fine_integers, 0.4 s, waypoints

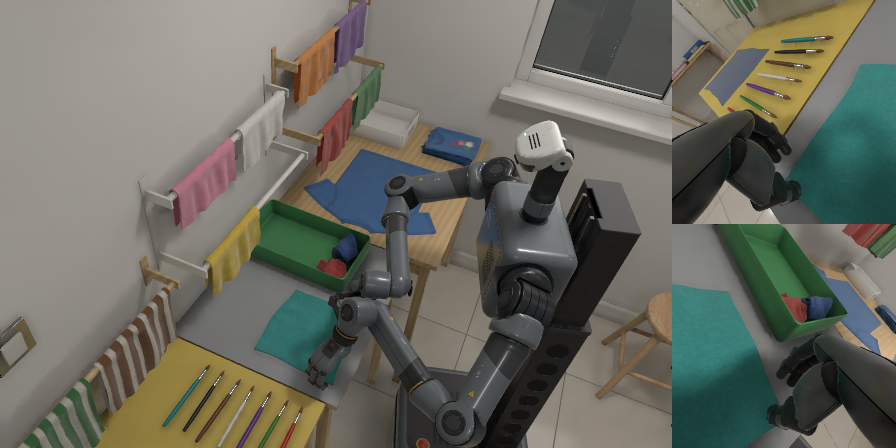R 437 5 41, -3 13 -99, 22 -97 -13, 35, tips 17 21 124, 26 73 125, 6 73 125, -15 73 121. L 504 225 42, -9 -11 -99, -65 -74 14, 35, tips 17 -21 124, 26 -72 124, 6 -73 124, -15 -73 121. Base. Camera 465 1039 1346, 4 -73 -68, -99 -12 7
43684,539,4058,-29918,-3377,218,3514,1686,2105,12355,2586,7251,12465,560,7288,12476,-1492,7309,12095,50392,22458,4195,28151,-10595,-635,3471,1673,-2124,12365,2586,-7239,12432,560,-7251,12425,-1488,-7266,12095,0,0,0

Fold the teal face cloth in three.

43427,879,6675,-29901,-7578,246,3552,1693,2087,12356,2583,7238,12454,560,7287,12464,-1489,7274,12090,49867,22234,6898,27001,-14896,-363,3509,1681,-2088,12368,2620,-7247,12431,560,-7251,12424,-1525,-7263,12091,1,9,2
